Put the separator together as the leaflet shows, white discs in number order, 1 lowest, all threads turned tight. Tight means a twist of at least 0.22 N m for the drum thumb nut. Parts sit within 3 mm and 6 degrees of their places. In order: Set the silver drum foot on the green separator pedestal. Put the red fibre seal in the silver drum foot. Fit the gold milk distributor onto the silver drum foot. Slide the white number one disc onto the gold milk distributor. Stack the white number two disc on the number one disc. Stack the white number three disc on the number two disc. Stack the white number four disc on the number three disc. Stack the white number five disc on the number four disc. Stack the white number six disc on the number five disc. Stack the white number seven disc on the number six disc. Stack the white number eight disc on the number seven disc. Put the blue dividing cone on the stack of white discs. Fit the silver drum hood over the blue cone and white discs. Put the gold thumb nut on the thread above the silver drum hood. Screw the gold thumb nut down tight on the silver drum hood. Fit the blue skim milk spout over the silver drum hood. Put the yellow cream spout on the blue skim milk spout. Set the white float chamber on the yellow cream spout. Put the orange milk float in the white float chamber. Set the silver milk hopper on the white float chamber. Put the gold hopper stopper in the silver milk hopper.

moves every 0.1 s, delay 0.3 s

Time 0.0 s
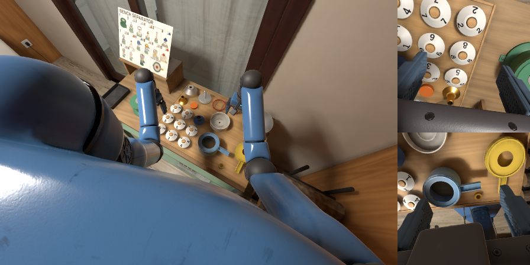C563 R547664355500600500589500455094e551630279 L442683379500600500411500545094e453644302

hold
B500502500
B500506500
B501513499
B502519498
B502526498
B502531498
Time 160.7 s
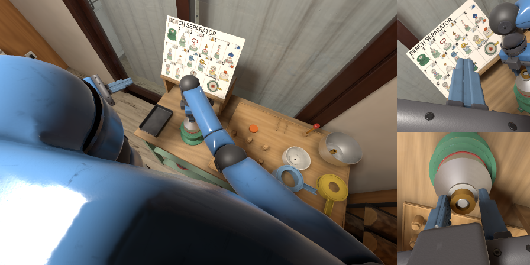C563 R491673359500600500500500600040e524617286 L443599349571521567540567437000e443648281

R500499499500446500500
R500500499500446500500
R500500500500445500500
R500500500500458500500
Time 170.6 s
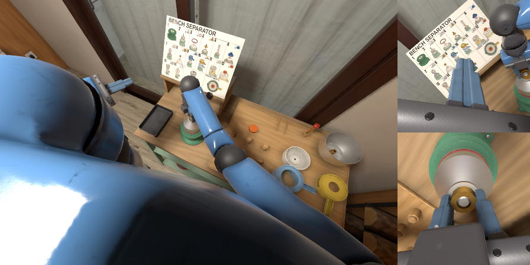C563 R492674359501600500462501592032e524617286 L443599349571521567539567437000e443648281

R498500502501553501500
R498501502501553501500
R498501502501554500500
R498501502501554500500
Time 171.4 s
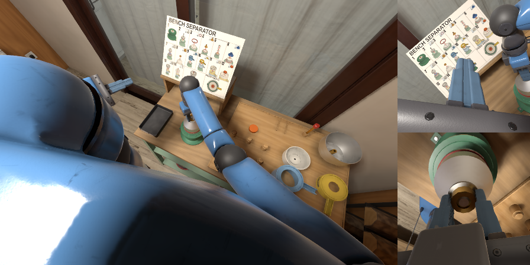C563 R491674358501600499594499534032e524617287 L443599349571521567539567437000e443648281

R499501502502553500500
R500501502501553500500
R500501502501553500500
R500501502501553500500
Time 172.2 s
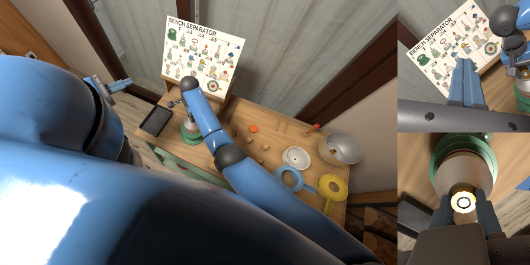C563 R491674359501600499531499405032e524617287 L443599349571521567540567437000e443648281

R500501501
hold
R500501501501498500500
R500501501500491500500
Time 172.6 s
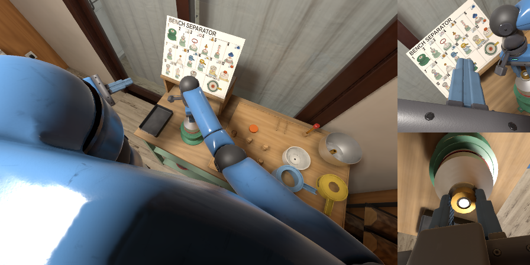C563 R491674359501600500505500400032e524617286 L443599349571521567539567437000e443648281

R500501501500490500514
R501501501500494501500
hold
R500501501500499500500
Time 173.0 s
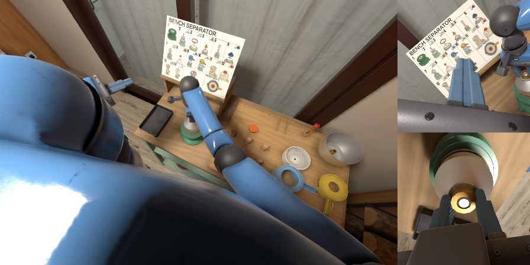C563 R491674359501600500513500401032e524617286 L443599349571521567540567437000e443648281

hold
hold
hold
hold
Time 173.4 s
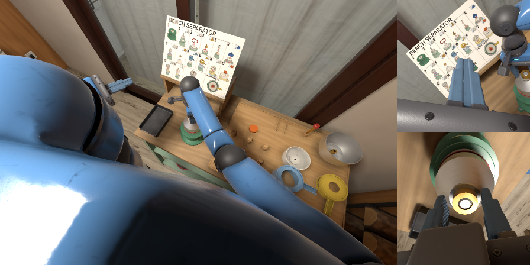C563 R491674359500600500516500401046e524617286 L443599349571521567540567437000e443648281

hold
hold
R501501500
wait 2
R500500499
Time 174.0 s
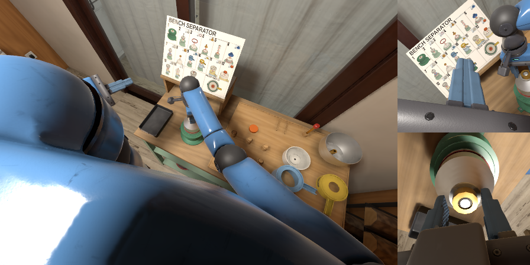C563 R491674359500600500516500401046e524617286 L443599349571521567539567437000e443648281

hold
R500499500
R500491500
R500483500500500500476
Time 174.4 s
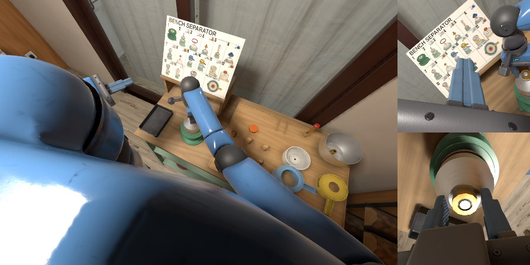C563 R491675359500600500516500401046e524617286 L443599349571521567540567437000e443648281

R502478499
R507478498500499500500
R518484496500497500500
R531492493501494500500
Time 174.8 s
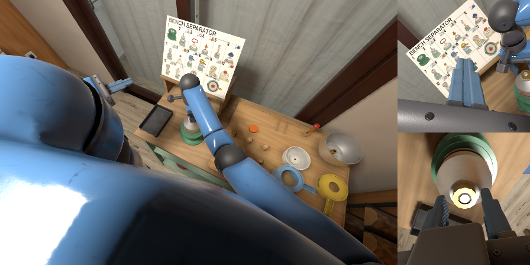C563 R491670359500600500516500401046e524617286 L443599349571521567540567437000e443648281

R542501488501488500500
R549507486501482500500
R551510484501479500500
R551512483501477499500
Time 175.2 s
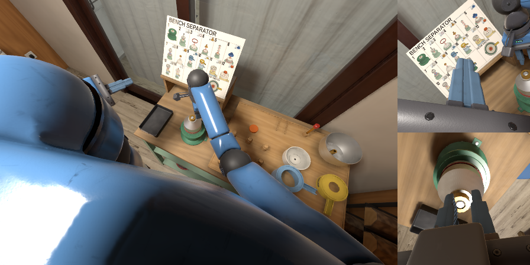C563 R501664356500600501523501403022e529622284 L443599349571521567540567437000e443648281

R550513482501477499500
R549513482500477499500
R549513481500477498500
R549513480500478498500
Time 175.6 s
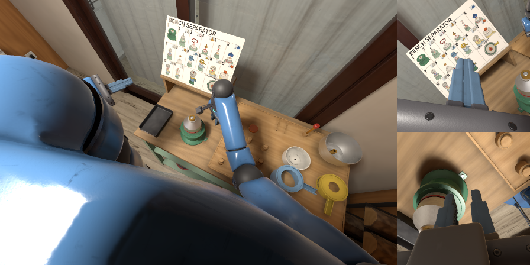C563 R523669349499600503553503415022e540633275 L443599349571521567539567437000e443648281

R549512478500478498500
R549511478500477499500
R548510477499477499500
R548510477499477498500
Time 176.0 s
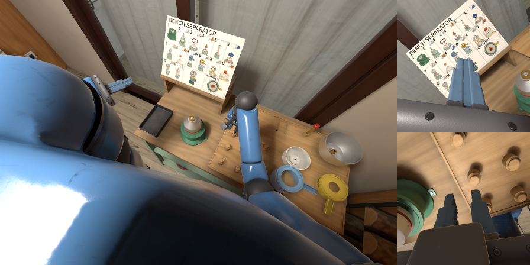C563 R545674341500600504578502438022e550640264 L443599349571521567539567437000e443648281

R548510476499477498500
R547508475499477499500
R547507475499477499500
R547507474499477499500
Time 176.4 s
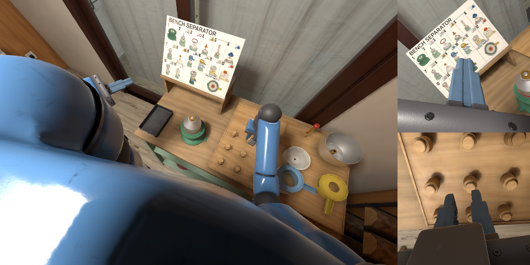C563 R567679331500600503595501469022e557644254 L443599349571521567539567437000e443648281

R546506473499477499500
R546505473499478499500
R546504473499478499500
R545504472499477499500
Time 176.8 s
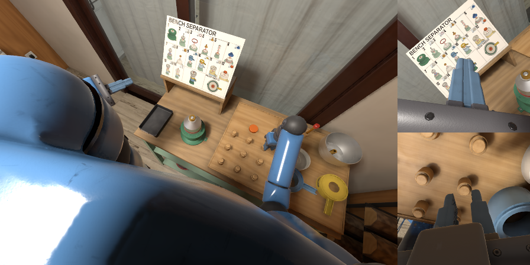C563 R587682319500600502600500503022e561646247 L443599349571521567539567437000e443648281

R545505471499478499500
R544505471499480499500
R539507475500485499500
R532509480500491499500
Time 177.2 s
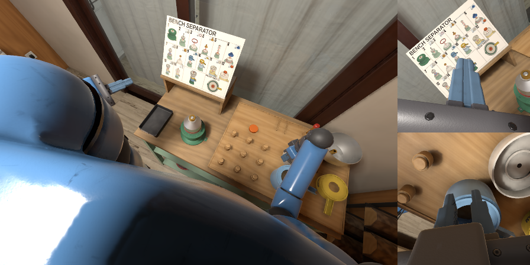C563 R607684307500600501593500536022e565647242 L443599349571521567539567437000e443648281

R520510487499495499500
R509510494
R502506498500500500500
hold
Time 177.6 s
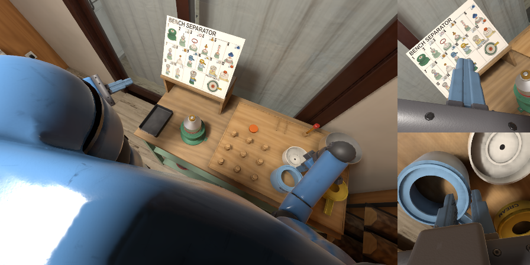C563 R623688297500600501585500553022e569647240 L443599349571521567539567437000e443648281

hold
hold
R500503500
R500506499499500499500
R499509499
